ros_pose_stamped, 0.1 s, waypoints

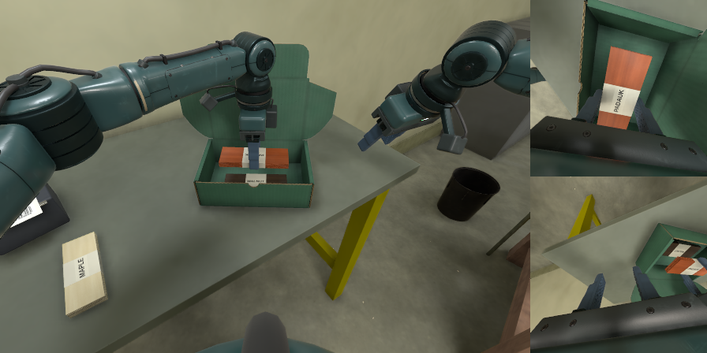R 535 -219 153, 41 21 -89, -42 91 1, 50. L 566 23 95, -1 1 -100, 100 -3 -1, 55. Base. Head 0 42. Camera 113 0 436, 74 0 -67, 0 -100 0
right_pose: {position: {x: 0.5350, y: -0.2194, z: 0.1529}, orientation: {x: -0.208, y: 0.949, z: 0.058, w: 0.231}}
right_gripper: {position: 0.0497}
left_pose: {position: {x: 0.5659, y: 0.0230, z: 0.0947}, orientation: {x: -0.717, y: -0.697, z: -0.001, w: 0.005}}
left_gripper: {position: 0.0550}
base: {forward: 0.0000, left: 0.0000, turn_left: 0.000}
head: {pan: 0.001, tilt: 0.731}

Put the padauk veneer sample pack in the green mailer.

right_pose: {position: {x: 0.5358, y: -0.2198, z: 0.1518}, orientation: {x: -0.208, y: 0.949, z: 0.058, w: 0.230}}
left_pose: {position: {x: 0.5659, y: 0.0250, z: 0.0347}, orientation: {x: -0.717, y: -0.697, z: 0.000, w: 0.005}}
left_gripper: {position: 0.0490}
base: {forward: -0.0006, left: 0.0001, turn_left: 0.001}
head: {pan: -0.007, tilt: 0.732}
